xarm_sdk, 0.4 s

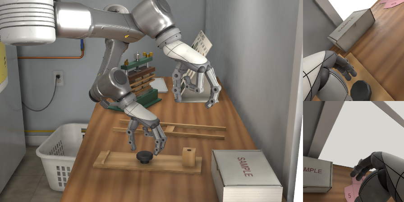R 703 -298 301, 0 0 -100, 86 -51 0, 66, tips 12 10 134, 26 92 136, 7 92 135, -11 44 71. L 579 -41 55, 0 1 -100, -95 32 0, 62, tips 12 -12 134, 25 -90 135, 6 -90 135, -11 -43 71. Base. Camera 584 -1365 639, 1 95 -31, 100 -1 0
right.set_servo_cartesian([702.8, -297.5, 300.8, 180.0, 0.0, 59.5])
right.set_gripper_position(542)
right.move_thumb(11.9, 9.7, 134.0)
right.move_index(25.6, 91.8, 135.7)
right.move_middle(6.9, 92.2, 135.1)
right.move_ring(-10.8, 43.6, 71.4)
left.set_servo_cartesian([579.3, -40.5, 54.8, 179.8, 0.3, -108.9])
left.set_gripper_position(504)
left.move_thumb(12.3, -12.1, 134.0)
left.move_index(25.4, -89.8, 135.1)
left.move_middle(6.4, -89.9, 135.4)
left.move_ring(-10.8, -43.1, 71.2)
base.move(0.0, 0.0, 0.0)

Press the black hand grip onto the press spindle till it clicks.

right.set_servo_cartesian([703.0, -297.7, 301.1, 180.0, 0.0, 59.4])
right.move_thumb(11.8, 10.0, 133.9)
right.move_middle(6.9, 92.3, 135.1)
right.move_ring(-10.8, 43.9, 71.0)
left.set_servo_cartesian([579.4, -40.5, 36.9, 179.9, 0.2, -108.9])
left.move_thumb(11.8, -12.2, 133.9)
left.move_index(25.4, -90.0, 135.1)
left.move_middle(6.4, -90.0, 135.4)
base.move(0.0, 0.1, 0.0)
